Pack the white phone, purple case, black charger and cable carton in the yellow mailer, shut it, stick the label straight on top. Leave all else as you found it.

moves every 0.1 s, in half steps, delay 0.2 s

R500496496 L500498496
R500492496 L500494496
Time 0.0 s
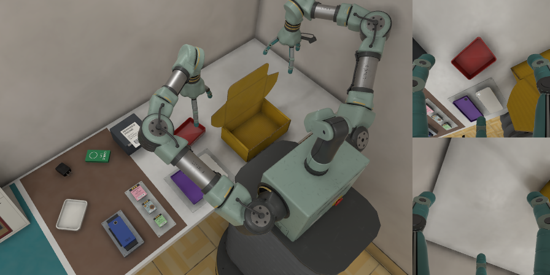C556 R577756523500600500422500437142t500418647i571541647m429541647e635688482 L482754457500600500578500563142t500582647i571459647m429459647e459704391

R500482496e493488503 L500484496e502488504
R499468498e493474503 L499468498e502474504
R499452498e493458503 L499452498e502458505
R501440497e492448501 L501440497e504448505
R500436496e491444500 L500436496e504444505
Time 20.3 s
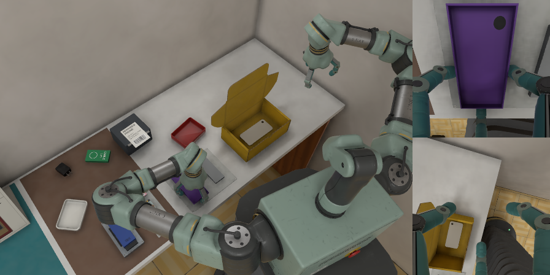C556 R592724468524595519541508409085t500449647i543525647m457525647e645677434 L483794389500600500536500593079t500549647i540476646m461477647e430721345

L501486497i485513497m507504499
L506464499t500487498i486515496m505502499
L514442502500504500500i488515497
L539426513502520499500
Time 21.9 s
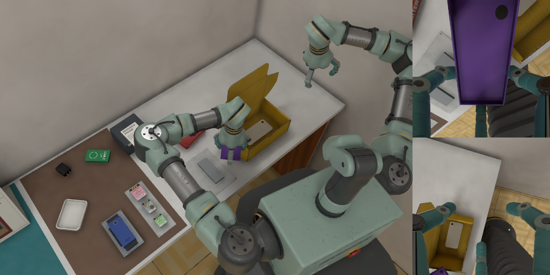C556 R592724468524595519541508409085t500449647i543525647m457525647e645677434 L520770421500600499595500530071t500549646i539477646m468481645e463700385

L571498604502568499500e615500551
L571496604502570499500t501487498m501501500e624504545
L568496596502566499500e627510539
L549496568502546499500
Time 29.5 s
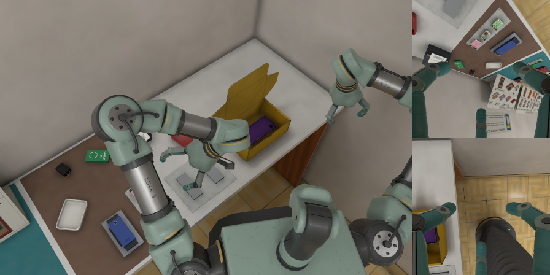C556 R608724418529595510507508401085t500449647i543525647m457525647e645677369 L474723374444582512521529406104t500560647i551471647m448470646e444645359

B475556434
B477550441
B480542449
B484533459
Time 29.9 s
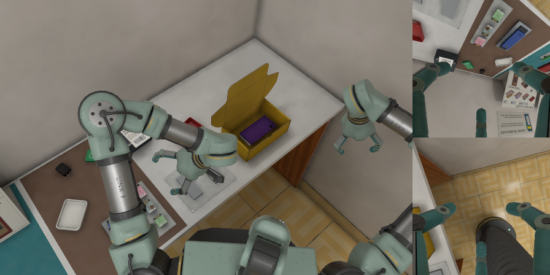C556 R608724389530595504488508401085t500449647i543525647m457525647e635677333 L468723371447582523502529404104t500560647i551471647m448470646e437645363

B488523471
B493513484
hold
hold
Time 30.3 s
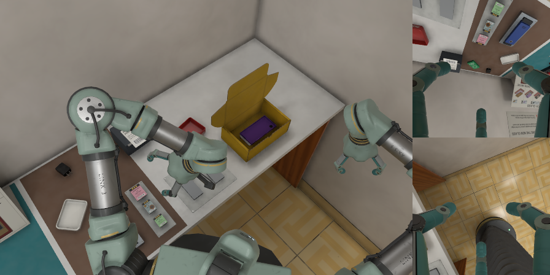C556 R606724376531595501479508403085t500449647i543525647m457525647e628677318 L465723371450582528493528404104t500560647i551471647m448470646e434645365

hold
hold
hold
hold
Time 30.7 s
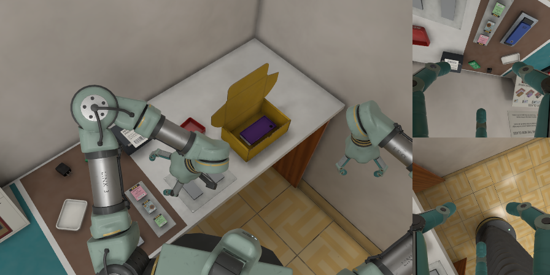C556 R607724376530595501479508403085t500449647i543525647m457525647e628677317 L467723371449582528493528404104t500560647i551471647m448470646e434645365

hold
hold
hold
hold
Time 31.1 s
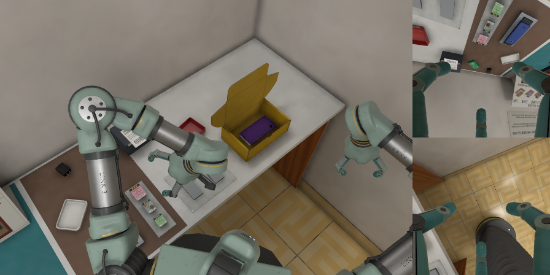C556 R607724376530595501479508403085t500449647i543525647m457525647e628677317 L466723371450582528493529404104t500560647i551471647m448470646e434645365

hold
hold
L465512509506466489500t500497500i498501500m504502500
L434524524512434477500t500488500i490505500m511506500
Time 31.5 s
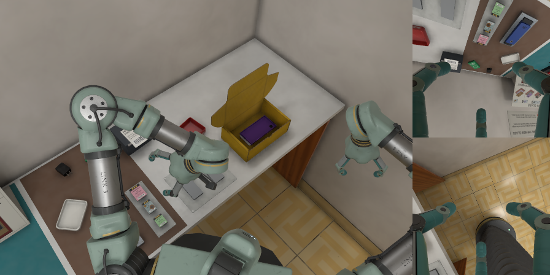C556 R607724376530595501479508403085t500449647i543525647m457525647e628677317 L466723371449582528493528404104t500560647i551471647m448470646e434645365

L406536536516408468500i490506500m511506500
L398538537518402468500t500491500i490506500m511506500
L399540535518400468500t500496500i496503500m504503500
L401538534518400468500t500497500i496502500m504502500
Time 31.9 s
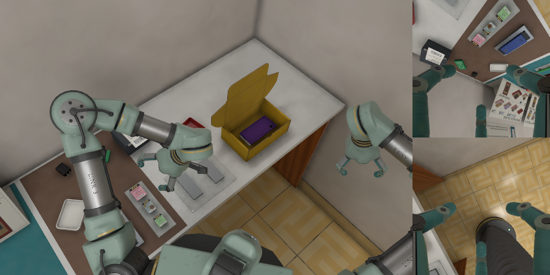C556 R607724376530595501479508403085t500449647i543525647m457525647e628677317 L454728376454588512540533415080t500548647i542476647m459476646e414653366

L405538532518400468500t500499500i499500500m501500500
L403538533518402468500t500497499i494503499m506503499
L402538531518402468500t500497500i498501500m501501500
L400538532518402468500t500496500i495503499m504503500
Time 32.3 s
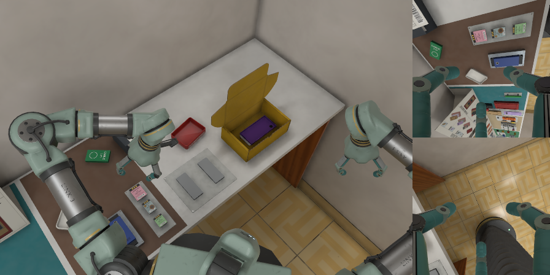C556 R607724376530595501479508403085t500449647i543525647m457525647e629677317 L437736382469595498587527458073t500545646i538478647m463478646e390668359

L400538532518402468500t500499500i501500500m498499500
L402540531519400469500m498499500
L402544531518400476500t500501500
L404546530512398483500
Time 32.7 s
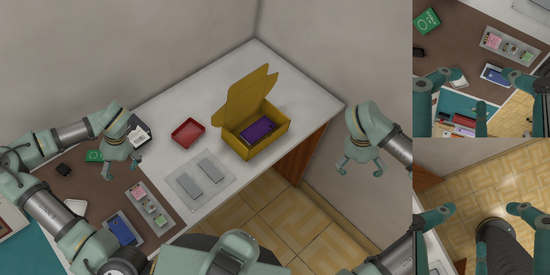C556 R606724376530595501479508403085t500449647i543525647m457525647e628677317 L421743388492600496598509518069t500543646i536479646m463479646e371683344

L403548533507398492500
L403550533504396498500
L403552533503394501500
L403554533501394502500
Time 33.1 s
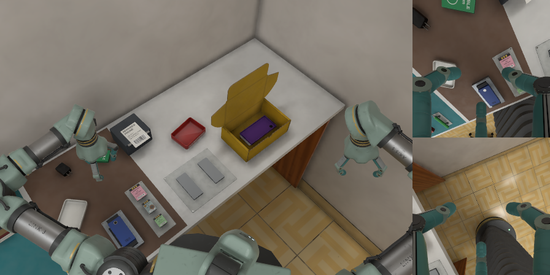C556 R606724376530595501479508403085t500449647i543525647m457525647e628677317 L404752394501600500569500572070t500543646i537479646m462478646e364693335

L403554533501394502500
L403554533500394500500
L403554533501394502500
L403554533501394502500e511504519
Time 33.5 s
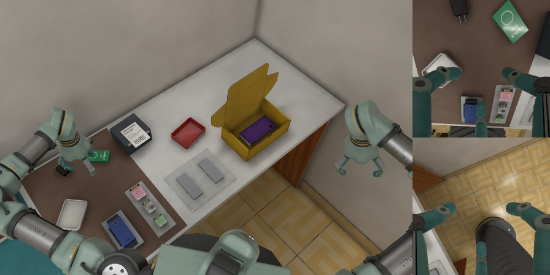C556 R606724376530595501479508403085t500449647i543525647m457525647e628677317 L387762400501600499512501599070t500543646i537479646m462478646e363698333

L403554533501394502500e513506529
L404552535503396501500
L415550534501408502500
L430544534501424502500
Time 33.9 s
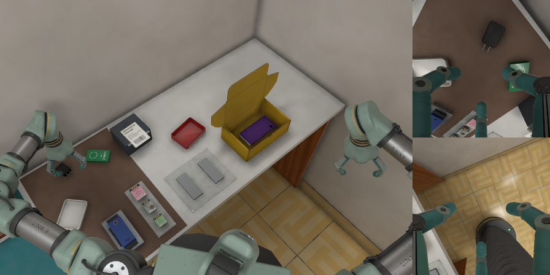C556 R606724376530595501479508403085t500449647i543525647m457525647e628677317 L369772406501600499450501587070t500543646i537479646m462478646e365699337

L447540533501446502500
L462534533503464501500
L479522523503480501500
hold
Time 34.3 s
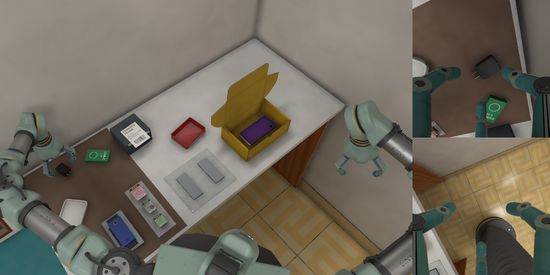C556 R606724376530595501479508403085t500449647i543525647m457525647e628677317 L358780413501600500421501562070t500543646i537479646m462478646e370702345

hold
hold
hold
hold
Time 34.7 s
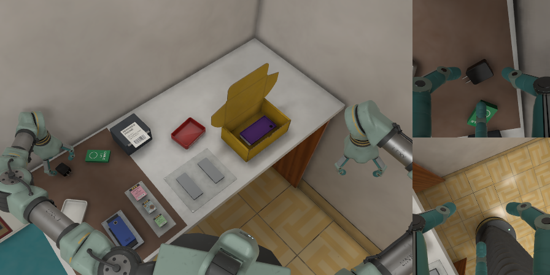C556 R606724376530595501479508403085t500449647i543525647m457525647e628677317 L357782414500600500419500559070t500543646i537479646m462478646e371703347

L504494498
L505494498
hold
hold
hold
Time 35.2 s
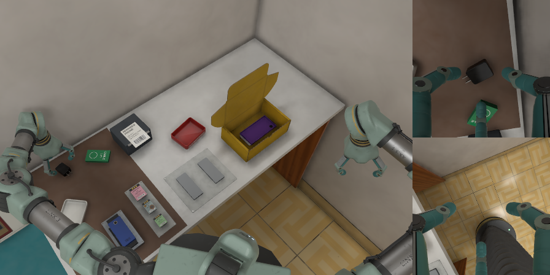C556 R606724376530595501479508403085t500449647i543525647m457525647e628677317 L358782414500600500419500559070t500543646i537479646m462478646e371703347

L502516495500498500500t500499500i499500500m501501500
L501536493500496500500t500495500i496502500m504502500
L501548493
L502544495t500495500i496502500m504502500
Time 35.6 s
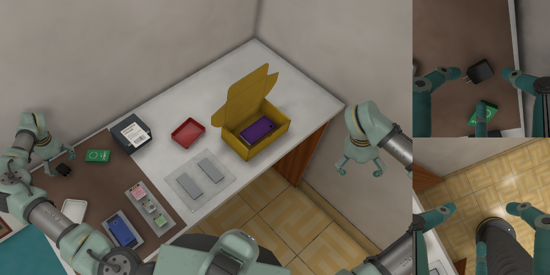C556 R606724376530595501479508403085t500449647i543525647m457525647e628677317 L358784414500600500418500558068t500542646i536479646m463479646e371704347

L501536497t500495500i496502500m504502500
L503526497t500495500i496502500m504502500
L503516497t500495500i496502500m504502500
L503508497t500496500i496502500m504502500
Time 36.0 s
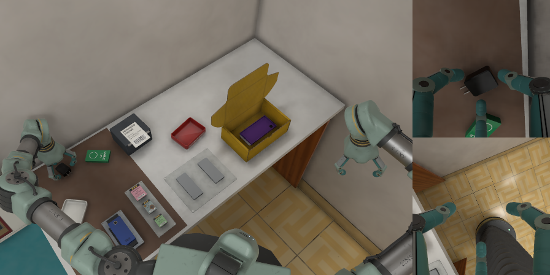C556 R606724376530595501479508403085t500449647i543525647m457525647e628677317 L357792414500600500418500557056t500535646i531482646m468481646e372708349

Lt500496500i496502500m503502500
Lt500496500i496502500m503502500
Lt500496500i496503500m503502500
Lt500496500i496503500m503502500
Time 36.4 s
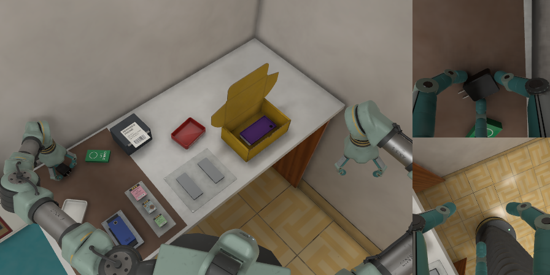C556 R606724376530595501479508403085t500449647i543525647m457525647e628677317 L358793414500600500418500557046t500530646i527484646m472484646e372708349

Lt500496500i496502500m503502500
Lt500501500i496502500m503502500
Lt500498499i497502499
Lt500493497i492505496m508504497
Lt500488496i487507494m513507495
Li487507494m513507494
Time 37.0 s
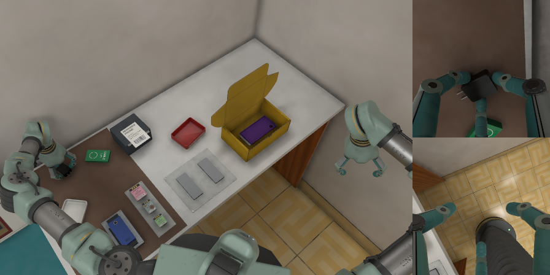C556 R606724376530595501479508403085t500449647i543525647m457525647e628677317 L358793414500600500418500557040t500527646i524487647m474486647e372708349

Lm513507495
Lt500494498i487505495m514506495
L501492497
L501484497m514505495
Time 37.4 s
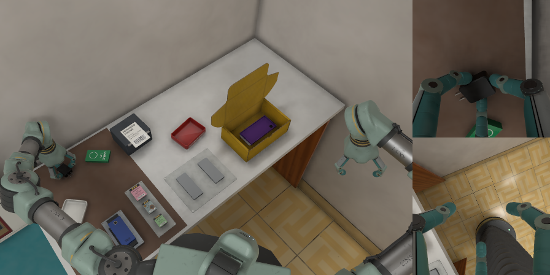C556 R606724376530595501479508403085t500449647i543525647m457525647e628677317 L358793414500600500418500557034t500523645i522489645m475487646e372708349

L501464497
L503440497500496500500
L503420497500476500500
L503410497500452500500i487503496
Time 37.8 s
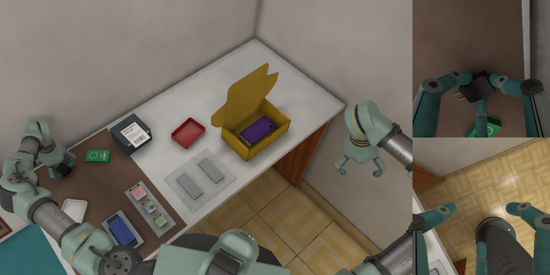C556 R606724376530595501479508403085t500449647i543525647m457525647e628677317 L357790414500600500418500557034t500523645i522489645m476487646e371706348

L501406497500434500500
L503408497500430500500
L501434497500450500500i487503495
L503464497498474501500
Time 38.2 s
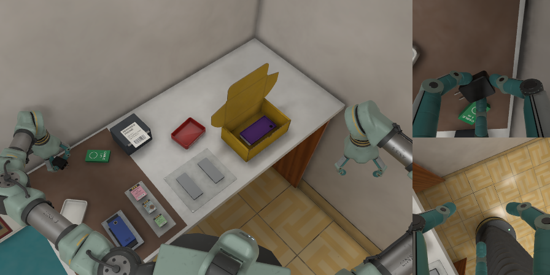C556 R606724376530595501479508403085t500449647i543525647m457525647e628677317 L357775414500600501405500532034t500522645i522488646m476486646e369701344

Lt500495498
hold
L501496497500500500500i487503495
hold
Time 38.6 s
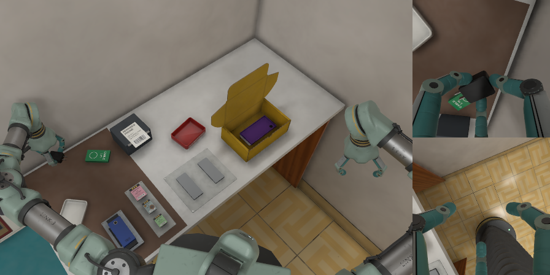C556 R606724376530595501479508403085t500449647i543525647m457525647e628677317 L358769414500600500401500516034t500522645i521488646m476486646e369699344

Lm515505494 B505495505
Li486503495 B513486513
Lm515504494 B523475522
B532467530
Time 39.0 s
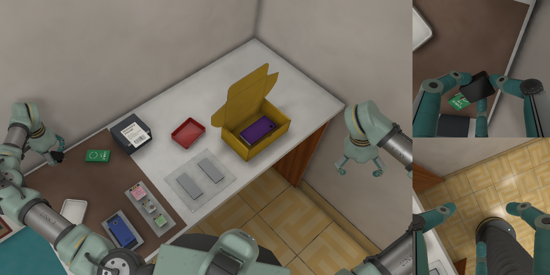C556 R606723377531595502480509402085t500449647i543525647m457525647e631677321 L357770413500600500401500515034t500522645i522488646m475487646e371699344

B540461536
Lt500496498i485503494 B544457540
B545455542
B544456542
